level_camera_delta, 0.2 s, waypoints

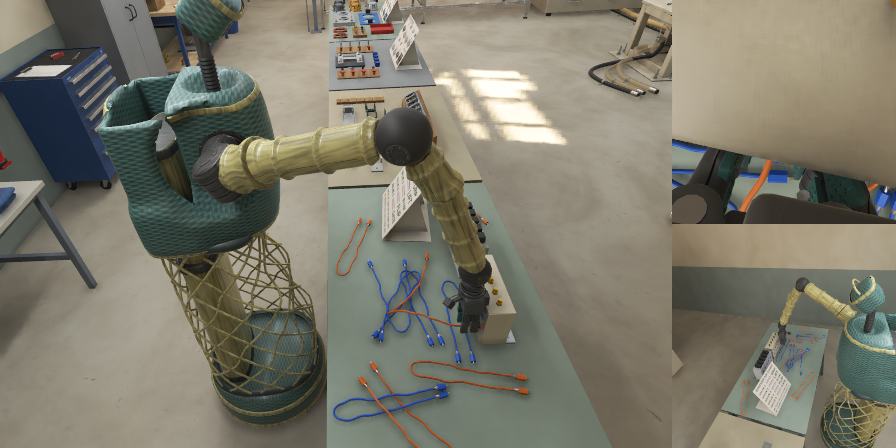R 350 1078 782, 6 100 -1, 1 -1 -100, 29. Base. Camera 1141, -3 65 76, 100 5 0

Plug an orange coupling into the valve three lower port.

R496486502500498499500 B500500500
